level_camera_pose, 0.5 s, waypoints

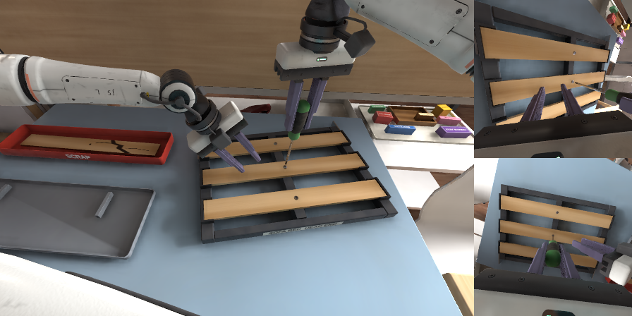R 137 298 370, 1 100 -1, -99 1 -17, 29. L 29 416 356, 52 85 8, 80 -52 29, 41. Base. Head 16 48. Camera 498, 0 75 66, 100 0 0
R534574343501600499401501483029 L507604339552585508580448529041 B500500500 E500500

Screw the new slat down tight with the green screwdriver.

R534577342501600499401501483000 B499500500
